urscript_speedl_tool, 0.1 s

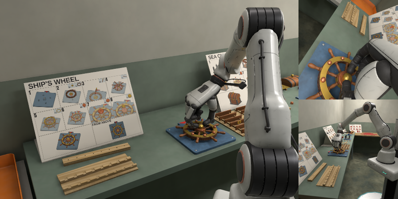R 208 561 1039, 0 100 1, -94 0 -34, 9, tips 24 44 155, 25 86 157, 9 62 105, -14 57 93, -30 55 84. Base. Camera 603, 0 38 92, 100 1 0

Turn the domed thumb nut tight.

speedl(in_tool([0.000, 0.000, 0.000, 0.00, 0.00, 0.00]), a=5)
rq_move(245)
set_thumb([0.000, 0.018, -0.010])
set_index([-0.004, 0.005, -0.021])
set_middle([0.000, -0.001, -0.011])
set_ring([0.000, 0.000, -0.010])
set_little([0.000, 0.000, 0.000])
set_base([0.000, 0.000, 0.00])
